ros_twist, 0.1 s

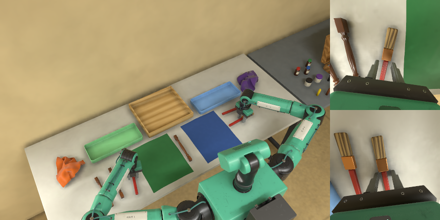R 541 -431 14, -1 0 -100, -100 -8 1, 36. L 487 355 25, 0 0 -100, -22 -98 0, 36. Base. Camera -326 536 1566, 58 -28 -77, -46 -89 -2

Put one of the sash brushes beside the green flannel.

right_twist: {linear: {x: 0.000, y: 0.000, z: 0.000}, angular: {x: 0.00, y: 0.00, z: 0.00}}
right_gripper: {position: 0.036}
left_twist: {linear: {x: 0.004, y: -0.007, z: -0.010}, angular: {x: 0.00, y: 0.00, z: 0.00}}
left_gripper: {position: 0.036}
cmd_vel: {linear: {x: 0.000, y: 0.000}, angular: {z: 0.00}}
